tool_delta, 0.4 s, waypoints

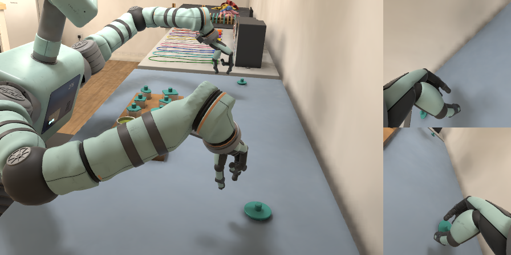R 92 383 589, -1 100 1, 70 0 71, 16, tips 12 19 104, 13 60 105, 6 36 62. L 131 353 1259, -1 100 -1, -100 -1 -4, 16, tips 13 -19 105, 13 -60 106, 5 -36 62. Base. Camera 463, 2 42 91, 100 -5 0

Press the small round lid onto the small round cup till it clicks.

R453547529499498518501t500500500i500501500m500500500 L417451499501499489501t500500500i500499500m500500500 B500500500
